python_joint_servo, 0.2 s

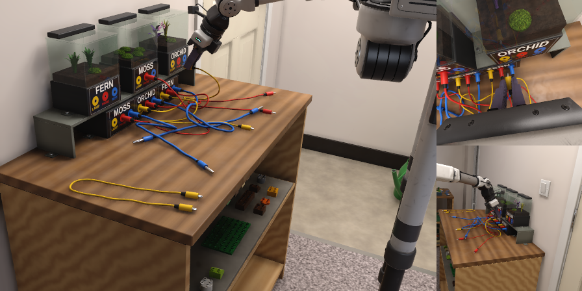R joints 76 108 -97 110 85 -53 39, 789 -174 126, 51 0 -86, 0 -100 0, 11. Torso joints 600. Camera 166 1032 525, 35 -83 -44, -91 -42 5
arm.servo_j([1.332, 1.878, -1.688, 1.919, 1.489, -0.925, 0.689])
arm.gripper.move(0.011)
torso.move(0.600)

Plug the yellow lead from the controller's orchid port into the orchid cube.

arm.servo_j([1.283, 1.869, -1.701, 1.852, 1.495, -0.922, 0.668])
arm.gripper.move(0.000)
